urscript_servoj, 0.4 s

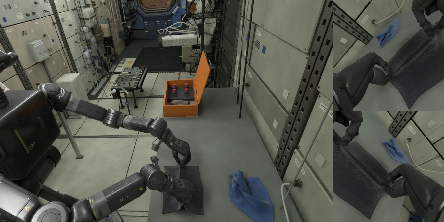R joints 69 18 -71 60 48 -53 29, 667 -95 58, 3 0 -100, 96 26 3, 2, tips 13 32 125, 25 48 125, 4 51 126, -10 43 56, -22 42 51. L joints 55 11 -41 63 26 -65 19, 659 94 59, 3 0 -100, -98 22 -3, 1, tips 14 -35 125, 22 -50 126, 8 -51 125, -10 -43 56, -22 -42 51. Torso joints 318. Base. Camera 689 -564 797, -11 83 -55, 99 8 -7
servoj([1.1991, 0.3200, -1.2356, 1.0390, 0.8369, -0.9328, 0.4993]) # right
rq_move(249) # right
set_thumb([0.013, 0.032, 0.125]) # right
set_index([0.025, 0.048, 0.125]) # right
set_middle([0.004, 0.051, 0.126]) # right
set_ring([-0.010, 0.043, 0.056]) # right
set_little([-0.022, 0.042, 0.051]) # right
servoj([0.9617, 0.1871, -0.7205, 1.1010, 0.4573, -1.1419, 0.3337]) # left
rq_move(253) # left
set_thumb([0.014, -0.035, 0.125]) # left
set_index([0.022, -0.050, 0.126]) # left
set_middle([0.008, -0.051, 0.125]) # left
set_ring([-0.010, -0.043, 0.056]) # left
set_little([-0.022, -0.042, 0.051]) # left
set_torso([0.318])
set_base([0.000, 0.000, 0.0000])

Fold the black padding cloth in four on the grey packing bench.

servoj([1.2623, 0.3646, -1.2018, 1.1660, 0.8694, -1.0908, 0.5360]) # right
rq_move(255) # right
set_thumb([0.017, 0.057, 0.116]) # right
set_index([0.020, 0.038, 0.120]) # right
set_middle([0.005, 0.039, 0.119]) # right
set_ring([-0.011, 0.043, 0.055]) # right
set_little([-0.021, 0.041, 0.052]) # right
servoj([1.0177, 0.2070, -0.6962, 1.2004, 0.5022, -1.3060, 0.3308]) # left
rq_move(255) # left
set_thumb([0.018, -0.061, 0.114]) # left
set_index([0.020, -0.036, 0.120]) # left
set_middle([0.005, -0.040, 0.119]) # left
set_ring([-0.010, -0.043, 0.055]) # left
set_little([-0.021, -0.041, 0.052]) # left
